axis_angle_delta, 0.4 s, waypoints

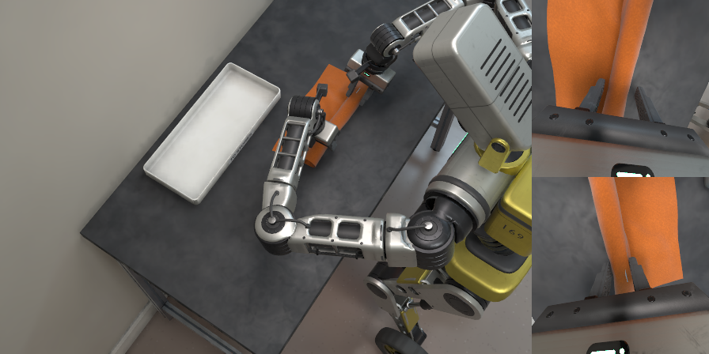R 427 -104 31, 15 26 -95, 98 5 17, 31. L 421 55 32, -7 -25 -97, -99 -6 9, 53. Base. Camera -36 708 1481, 31 -30 -90, -78 -62 -6

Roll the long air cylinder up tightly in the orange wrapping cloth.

right position: 1.1 0.1 -0.3; rotation: -0.05 1.00 0.00 33.2; gripper: 2.1
left position: -0.2 -0.1 -0.4; rotation: 0.04 -1.00 -0.01 30.8; gripper: 4.5
base: 0.0 0.0 0.0
